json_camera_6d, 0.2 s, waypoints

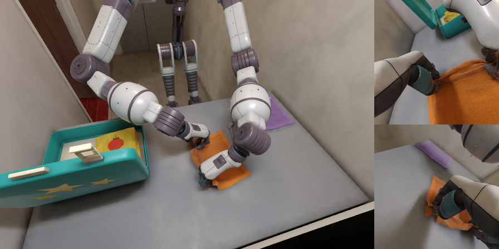R 39 93 787, -3 64 76, 95 -21 21, 0, tips 22 48 152, 30 68 154, 6 68 154. L 91 214 685, -1 64 76, 88 -35 31, 0, tips 23 -48 152, 31 -69 154, 6 -67 152. Base. Camera 690, 2 -65 -76
{"right": {"position": [0.039, 0.093, 0.787], "rotation": [-0.301, -0.734, 0.609, 0.953, -0.214, 0.212], "gripper": 0.000, "thumb": [0.022, 0.048, 0.152], "index": [0.030, 0.068, 0.154], "middle": [0.006, 0.068, 0.154]}, "left": {"position": [0.091, 0.214, 0.685], "rotation": [-0.466, -0.680, 0.567, 0.885, -0.351, 0.306], "gripper": 0.000, "thumb": [0.023, -0.048, 0.152], "index": [0.031, -0.069, 0.154], "middle": [0.006, -0.067, 0.152]}, "base": [0.000, 0.000, 0.000]}

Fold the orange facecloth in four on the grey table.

{"right": {"position": [0.039, 0.096, 0.791], "rotation": [-0.301, -0.734, 0.609, 0.953, -0.214, 0.212], "gripper": 0.000, "thumb": [0.024, 0.070, 0.144], "index": [0.029, 0.053, 0.148], "middle": [0.006, 0.060, 0.150]}, "left": {"position": [0.090, 0.217, 0.689], "rotation": [-0.465, -0.680, 0.567, 0.885, -0.351, 0.305], "gripper": 0.000, "thumb": [0.024, -0.068, 0.144], "index": [0.030, -0.053, 0.148], "middle": [0.006, -0.064, 0.151]}, "base": [0.000, 0.000, 0.000]}
